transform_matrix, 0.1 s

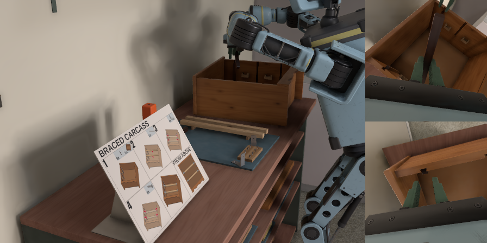R 563 -460 213, 2 0 -100, -100 9 -2, 28. L 482 -155 307, 29 -64 -71, -92 -40 -1, 13. Base. Camera 44 1826 750, 32 -88 -36, -94 -33 -2
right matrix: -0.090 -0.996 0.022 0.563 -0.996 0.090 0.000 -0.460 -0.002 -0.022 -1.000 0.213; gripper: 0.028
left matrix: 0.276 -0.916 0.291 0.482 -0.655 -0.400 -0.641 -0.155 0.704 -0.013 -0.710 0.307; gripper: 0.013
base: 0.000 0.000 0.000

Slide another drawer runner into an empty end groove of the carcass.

right matrix: 0.014 -1.000 0.016 0.562 -1.000 -0.014 0.019 -0.454 -0.018 -0.017 -1.000 0.217
left matrix: 0.276 -0.916 0.290 0.482 -0.655 -0.400 -0.640 -0.155 0.703 -0.013 -0.711 0.307; gripper: 0.000
